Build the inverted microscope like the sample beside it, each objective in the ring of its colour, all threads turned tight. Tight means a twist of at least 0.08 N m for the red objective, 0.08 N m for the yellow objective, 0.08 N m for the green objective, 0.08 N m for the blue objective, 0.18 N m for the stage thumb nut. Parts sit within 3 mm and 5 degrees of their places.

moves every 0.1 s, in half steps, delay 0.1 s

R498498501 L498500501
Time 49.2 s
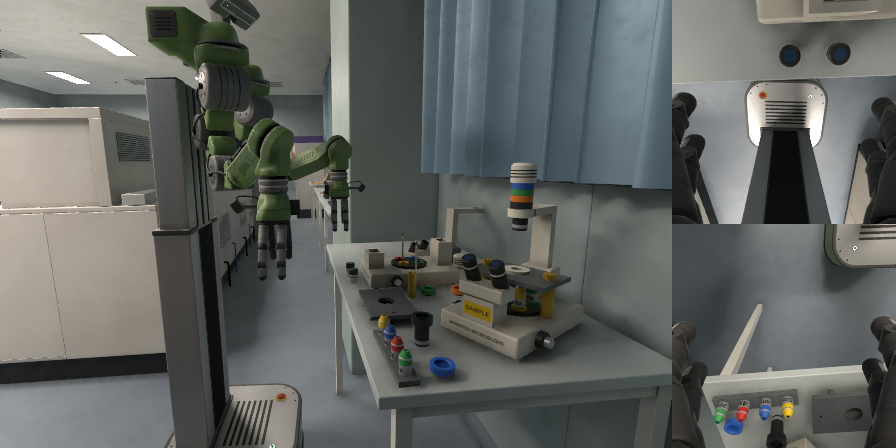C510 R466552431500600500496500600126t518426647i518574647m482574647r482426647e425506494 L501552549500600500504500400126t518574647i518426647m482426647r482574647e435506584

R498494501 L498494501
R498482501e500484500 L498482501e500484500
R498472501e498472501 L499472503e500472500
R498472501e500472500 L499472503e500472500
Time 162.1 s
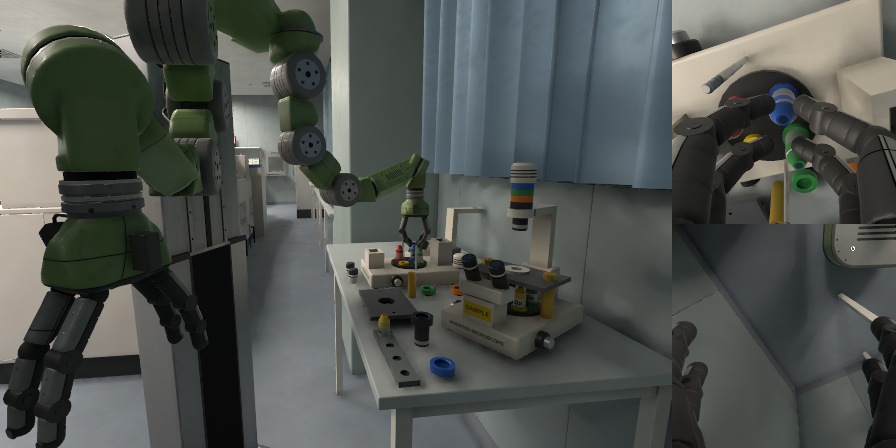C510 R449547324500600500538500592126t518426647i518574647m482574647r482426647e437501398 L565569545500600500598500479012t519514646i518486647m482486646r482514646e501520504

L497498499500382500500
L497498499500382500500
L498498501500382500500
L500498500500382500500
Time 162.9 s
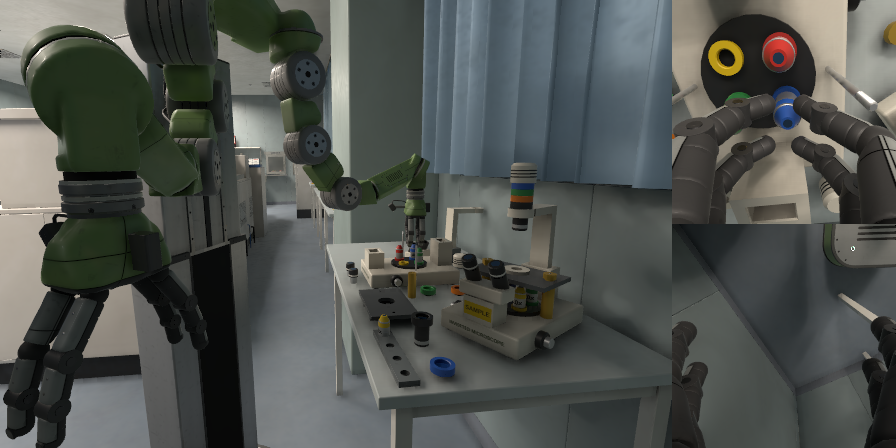C510 R449547324500600500538500592126t518426647i518574647m482574647r482426647e437501398 L565569545500600500506500600012t519514646i518486647m482486646r482514646e502522504

L498498501500380500500
L498498501500382500500
L498498501500382500500
L500498500499382498500
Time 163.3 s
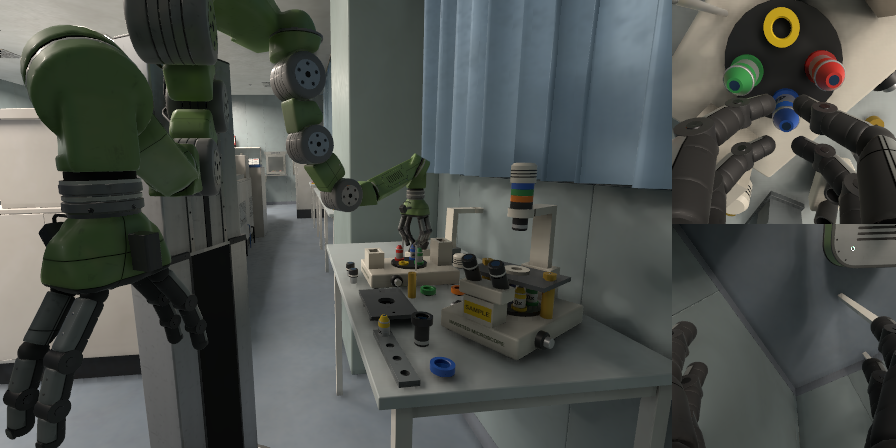C510 R449547324500600500538500592126t518426647i518574647m482574647r482426647e437501398 L565569545500600500421499561012t519514646i518486647m482486646r482514646e502523505

L497500499499380498500
L497500499500382500500
L498498501500382500500
L498498501500380500500
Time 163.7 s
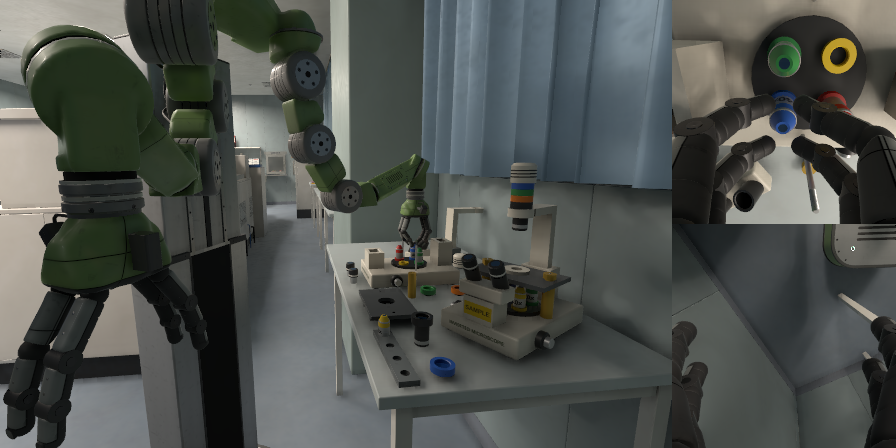C510 R449547324500600500538500592126t518426647i518574647m482574647r482426647e437501398 L565569545500600500402500480012t519514646i518485647m482486646r482514646e502524505

L497498499500388500500
L497498499500430500500
L497498499500472500500
hold
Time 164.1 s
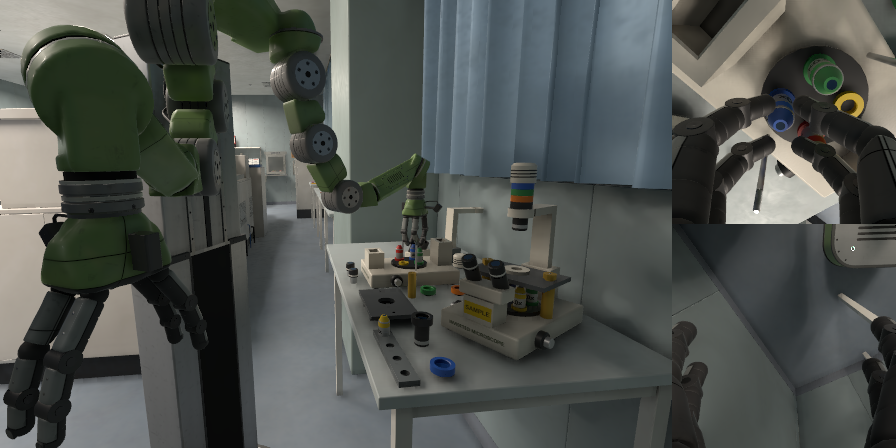C510 R449547324500600500538500592126t518426647i518574647m482574647r482426647e437501398 L566569545500600500441500420012t519514646i518485647m482486646r482514646e502524505

hold
L498510501t500498500i500503499m500502500r500498500
L498522501t500496500i500506499m500504500r500496500
L497526505t500496500i500505500r500496500
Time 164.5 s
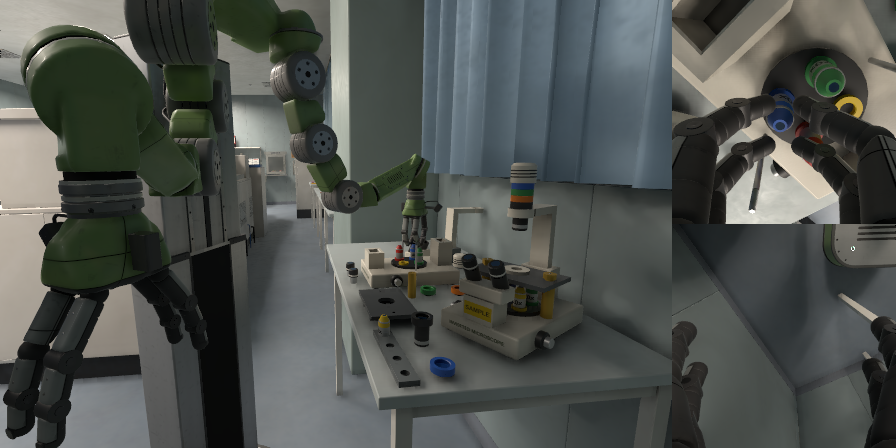C510 R449547324500600500538500592126t518426647i518574647m482574647r482426647e437501398 L566569545500600500443500418012t519513646i518486647m482486646r482514646e502524505

L498524507501502497500t500496500i500504500m500504500r500496500
L496518506499512498500t500496500i500504500m500504500r500496500
L495508504500528500500t500496500i500505500m500504500r500496500
L497502503500562500500t500496500m500504500r500495500
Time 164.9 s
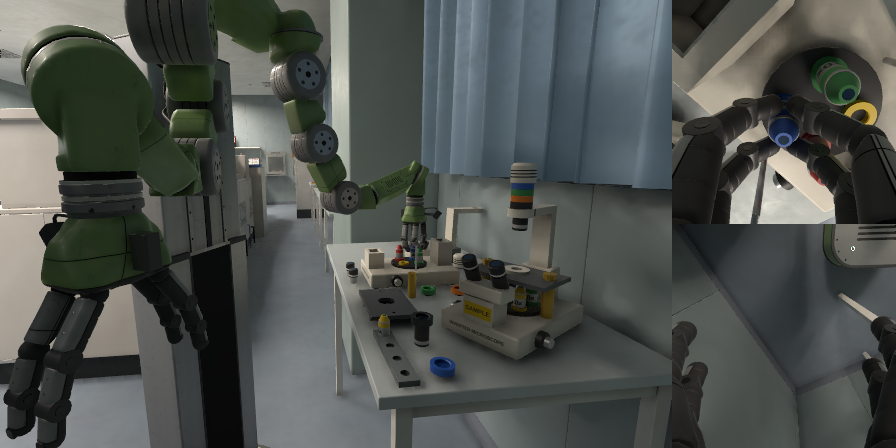C510 R449547324500600500538500592126t518426647i518574647m482574647r482426647e437501398 L565575546500600500440500420001t519508646i518491646m482491646r482509646e502525505

L498500501502596499500i500504500m500504500r500496500
L498500501500614500500t500494497i500510495m500509496r500491496
L496500499500618500500t499488494i500520490m500518491r500482491
L496498501500616500500t499483491i500527485m500525486r500475486
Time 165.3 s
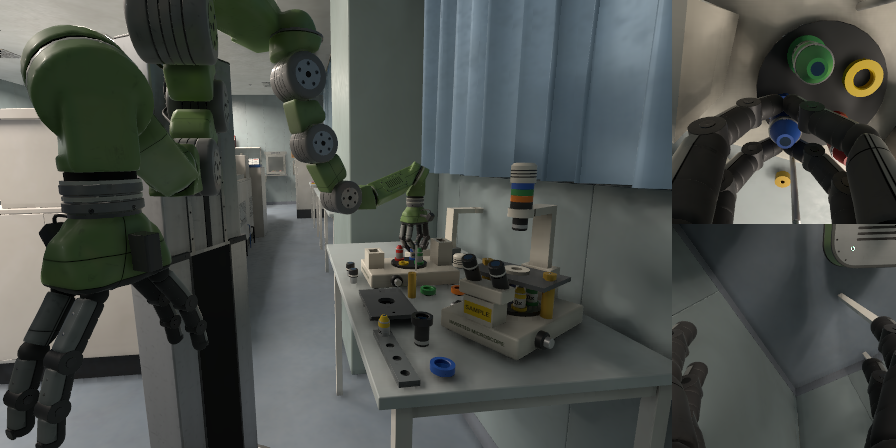C510 R449547324500600500538500592126t518426647i518574647m482574647r482426647e437501398 L566575546500600500405500469000t519505647i518493647m482494647r482506647e502525505

L498498501500616500500
L498496501500618500500m500523487
L498498501500618500500
L498498501500616500500
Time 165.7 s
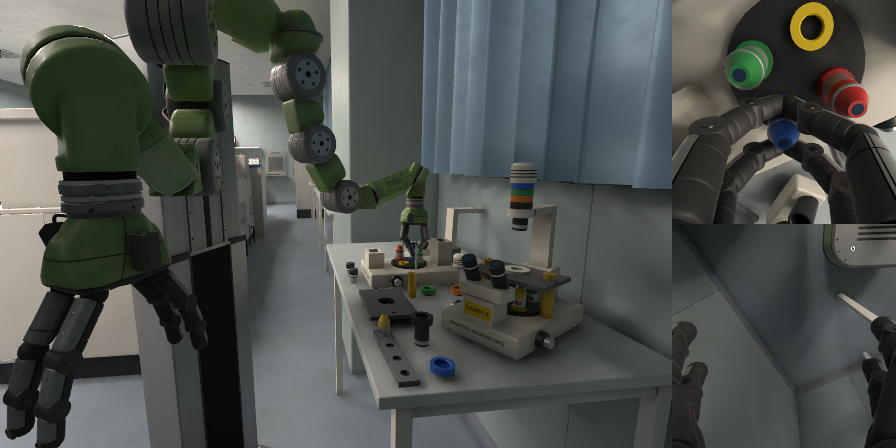C510 R449547324500600500538500592126t518426647i518574647m482574647r482426647e437501398 L565575546500600500414500550000t519504646i518494647m482495646r482505646e502524505

L500498500500616500500
L500498500500618500500
L497498499499618498500
L497498499499616498500
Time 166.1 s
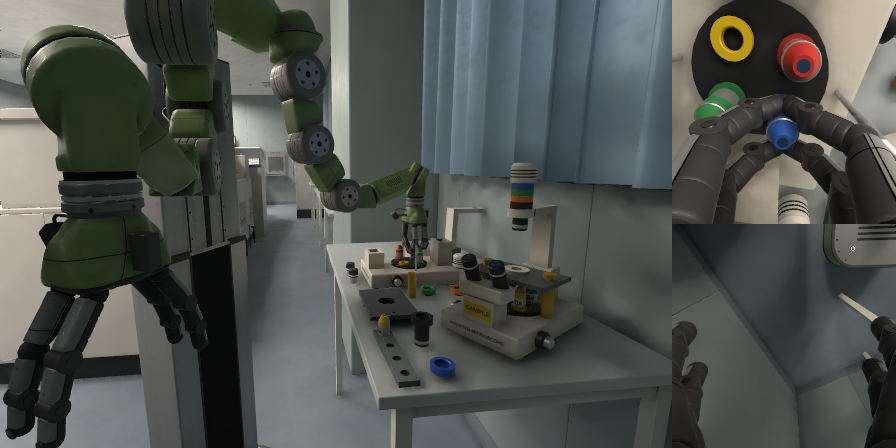C510 R449547324500600500538500593126t518426647i518574647m482574647r482426647e437501398 L566575546499600500481500598000t519504646i518494647m482495646r482505646e502524505

L497498499500616500500
L497498499500618500500e500502500
L497498499500616500500
L497498499500618500500
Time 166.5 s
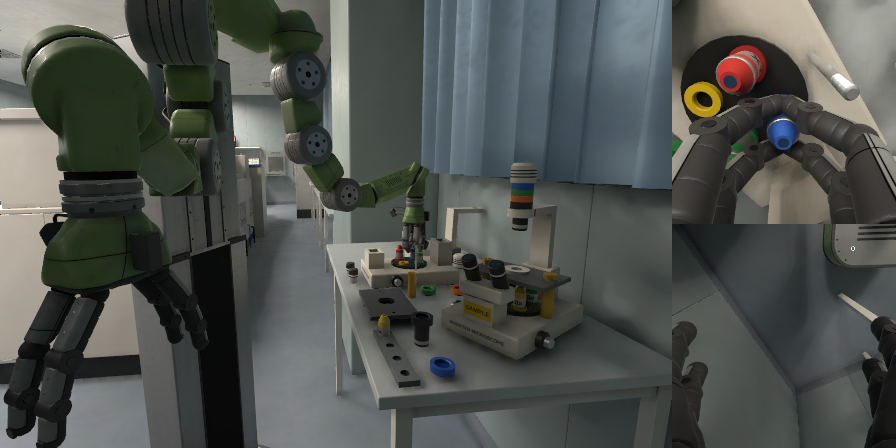C510 R449547324500600500538500592126t518426647i518574647m482574647r482426647e437502398 L566575546500600500561500579000t519504646i518494647m482495646r482505646e502523505

L496498499500616500500
L496498499500618500500
L496498499499618498500
L496498499499618498500
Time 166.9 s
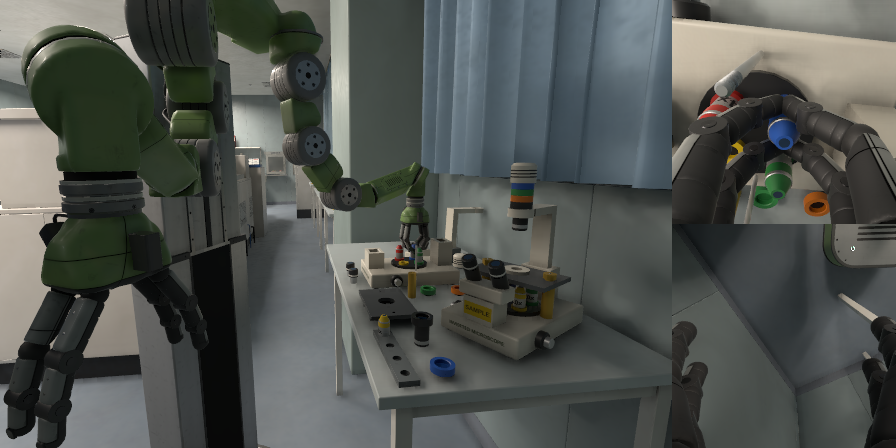C510 R449547324500600500538500592126t518426647i518574647m482574647r482426647e437502398 L565575546499600500600501507000t519504646i518494647m482495646r482505646e501523504

L496498501500616500500
L498498501500616500500
L497498499500616500500
L496498499500616500500
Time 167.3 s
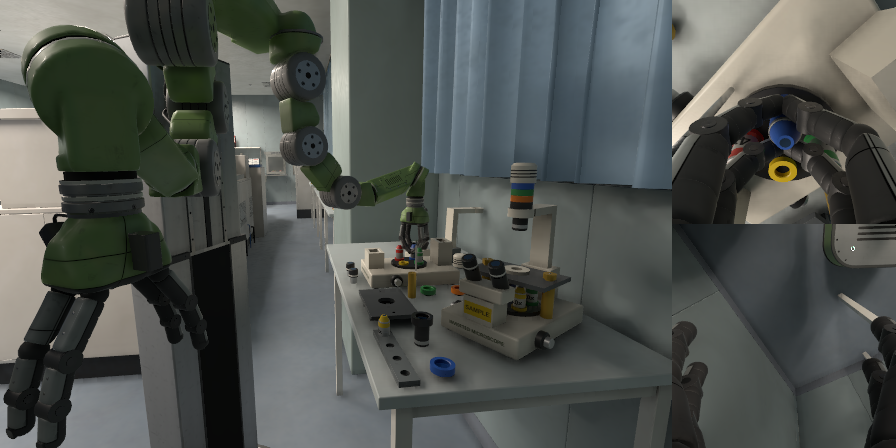C510 R449547324500600500538500592126t518426647i518574647m482574647r482426647e437502398 L565575546500600500571500429000t519504646i518494647m482495646r482505646e501521504

L496498501500610500500
L496498501499570498500
L496498499499526498500
Le503510501
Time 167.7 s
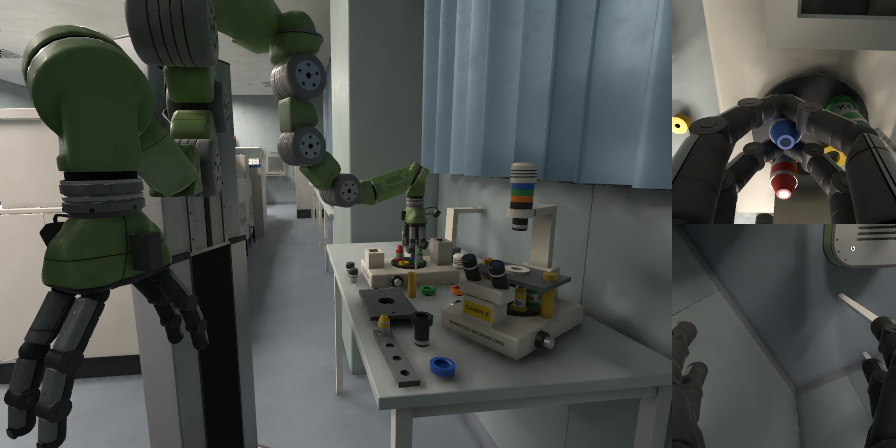C510 R449547324500600500538500592126t518426647i518574647m482574647r482426647e437502398 L565575546500600500507500400000t519504646i518494647m482495646r482505646e501520504

hold
hold
L496486495499500504500i500525486r500477487
L497474492500492506500t500492495i500516491m500514492r500486492
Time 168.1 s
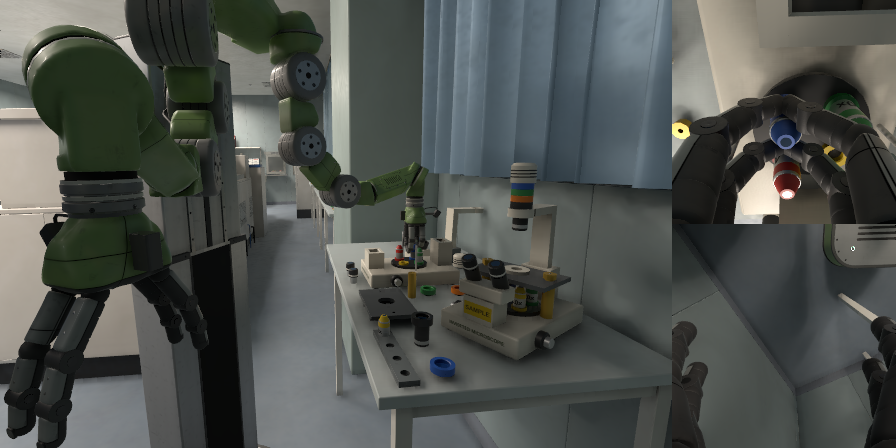C510 R449547324500600500538500592126t518426647i518574647m482574647r482426647e437502398 L565575546500600500505500400000t519504646i518494647m482495646r482505646e501520504

L497468492499452504500t500507499i500498497m500496498r500503498
L496466495501408502500t500517501i500485500m500484501r500516501
L497468497500386500500t500516501i500483501m500483501r500517501
L497474499500382500500m500487502
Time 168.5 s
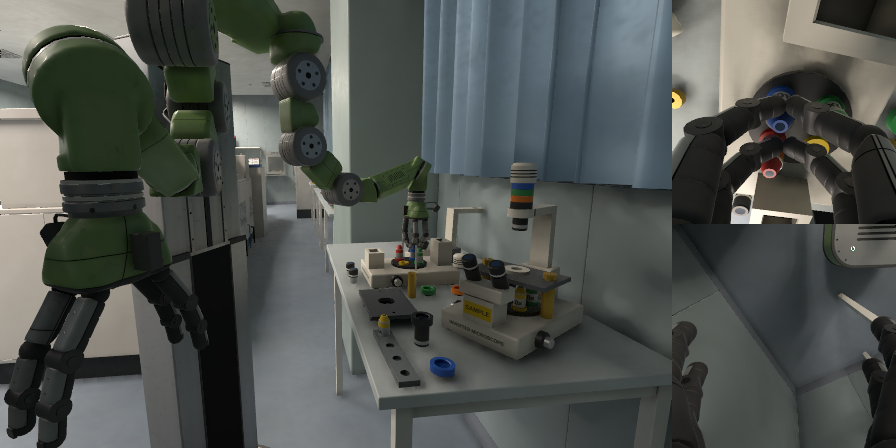C510 R449547324500600500538500593126t518426647i518574647m482574647r482426647e437502398 L565570545497600499537500407004t519511645i518491645m482491645r482509645e503519505

L500484500500382500500r500506500
L500494500500382500500i500498500
L500498500500382500500
L500498500500382500500
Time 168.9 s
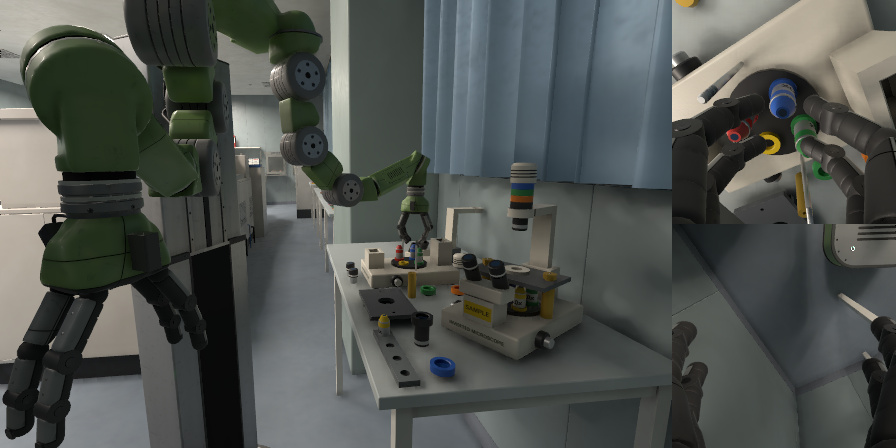C510 R449547324500600500538500592126t518426647i518574647m482574647r482426647e437502398 L565566545499600497595500468028t519522647i518478647m482478647r482522647e503520505

L498498501500382500500
L497500499500384500500
L497498499500384500500
L499498498500382500500
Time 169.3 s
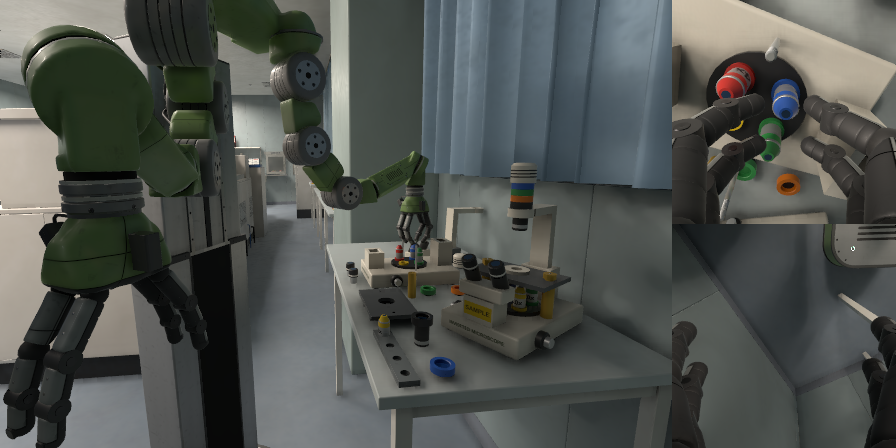C510 R449547324500600500538500592126t518426647i518574647m482574647r482426647e437502398 L566566545501600498587500550028t519522647i518478647m482478647r482522646e502522505

L498500501500382500500
L498498501500382500500
L498498501500382500500
L498498501500382500500
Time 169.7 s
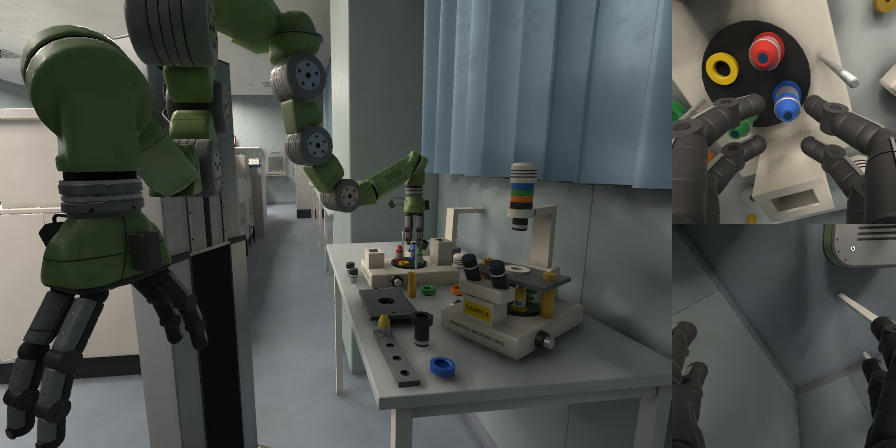C510 R449547324500600500538500592126t518426647i518574647m482574647r482426647e437502398 L566566545503600499529500596028t519522647i518478647m482478647r482522646e502524505

L498500501500382500500
L498498501500382500500
L498498501500382500500
L498500501500382500500
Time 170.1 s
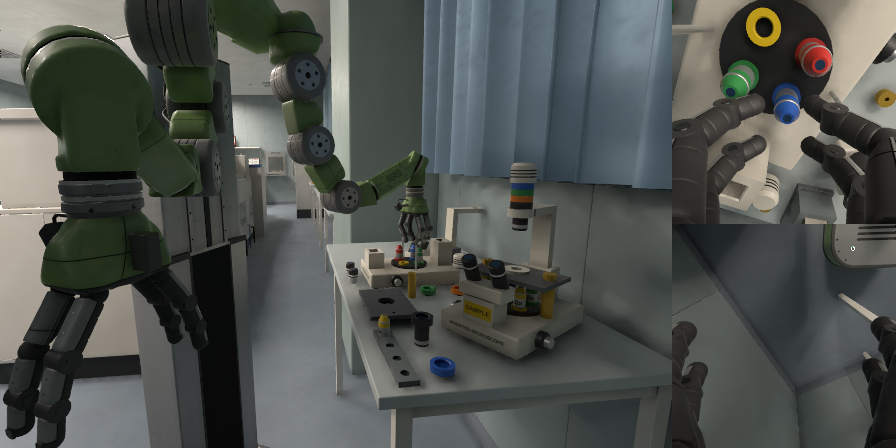C510 R449547324500600500538500592126t518426647i518574647m482574647r482426647e437502398 L566566545502600502438500578028t519522647i518478647m482478647r482522646e502525504

L498498501502382499500
L498498501504384499500
L496498499506382500500
L496498501506382500500
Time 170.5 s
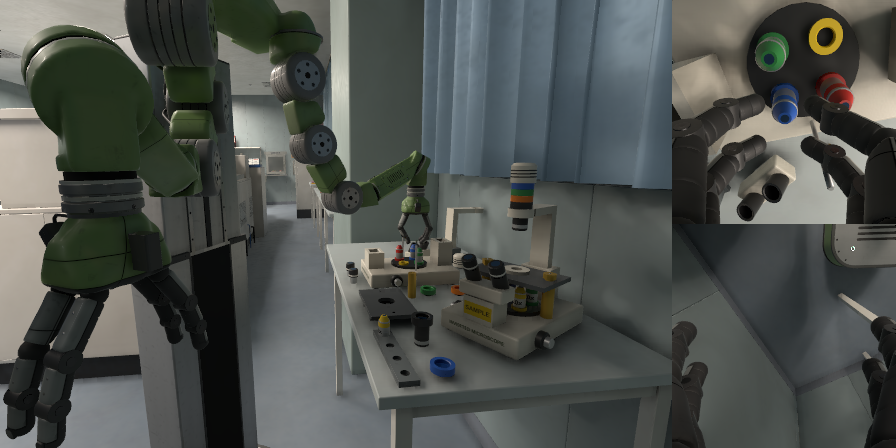C510 R449547324500600500538500592126t518426647i518574647m482574647r482426647e437502398 L566566545500600504400500505028t519522647i518478647m482478647r482522646e503525504

L494498502510382505500
L494500502514390510500
L493508504523430520500
L492520507526474529500
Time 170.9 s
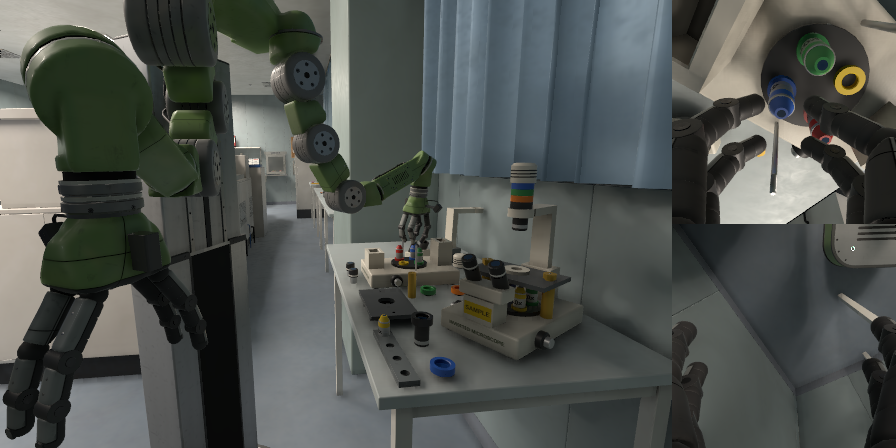C510 R449547324500600500538500592126t518426647i518574647m482574647r482426647e437502398 L565566546491599508430499429028t519522647i518478647m482478647r482522646e506524504

L492526509525496532500
L494526506524502528500
L495516504514502516500
hold
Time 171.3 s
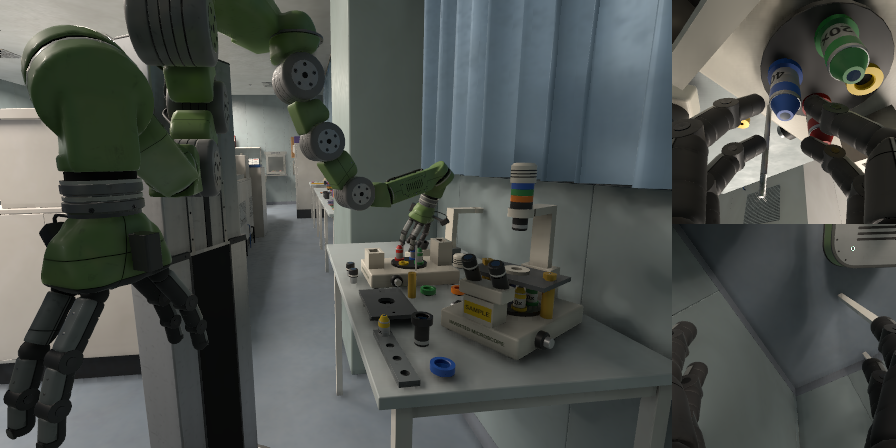C510 R449547324500600500538500592126t518426647i518574647m482574647r482426647e437502398 L563571548469592524439500421028t519522647i518478647m482478647r482522646e512522503

hold
L496498499500500500500
hold
hold
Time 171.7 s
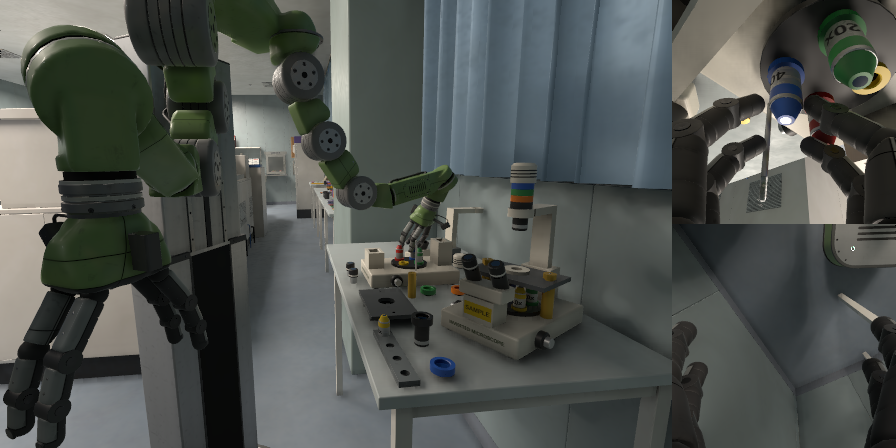C510 R449547324500600500538500592126t518426647i518574647m482574647r482426647e437502398 L563572548466590526439500421028t519522647i518478647m482478647r482522646e513522503

Lt500497500i500503500m500503500r500498501
Lt500495500i500506500m500505500r500496500
Lm500505500r500495500
Lt499500500i500506500m500505500r500495500
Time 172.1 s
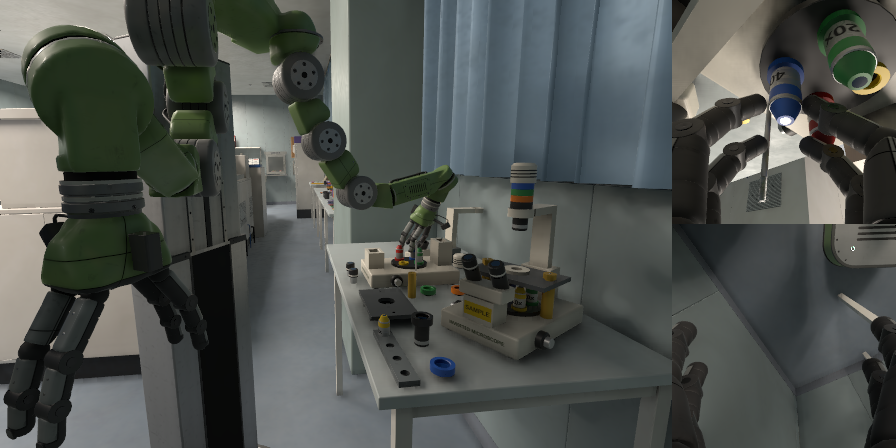C510 R449547324500600500538500592126t518426647i518574647m482574647r482426647e437502398 L563572548466590526439499421024t519520647i518480647m482480647r482520647e513521503

Lt500501500i500501500m500505500r500495500
Lm500505500r500495500
Li500500499m500505500r500495500
Lm500506500r500495500
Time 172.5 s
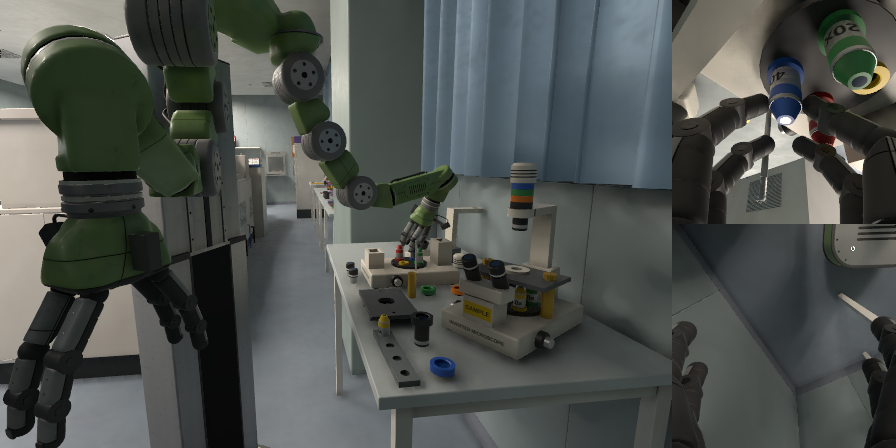C510 R449547324500600500538500592126t518426647i518574647m482574647r482426647e437502398 L563572548466590526439500421023t519520647i518481647m482486647r482514647e513521503

Lm500506500r500495500
Lm500506500r500495500
Lm500505500r500495500
Lt500494498i500508497m500508496r500492497
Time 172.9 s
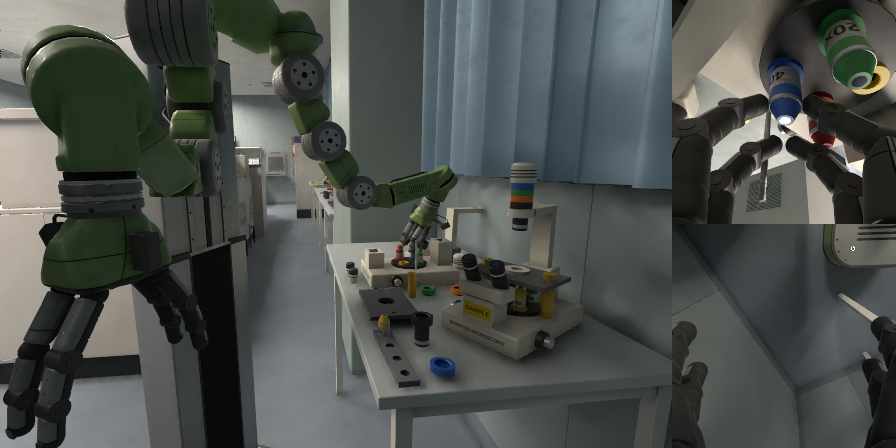C510 R449547324500600500538500592126t518426647i518574647m482574647r482426647e437502398 L563572548466590526439499421023t519520647i518481647m482492647r482509647e513522503

Lt500481492i500526488m500524485r500476486
Lt500470485i500540476m500537472r500463472
Lt500468482i500543471m500540467r500460467
Li500543472r500460468
Lm500539468r500461469
Lm500539469
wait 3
L499496498
L499494498
hold
hold
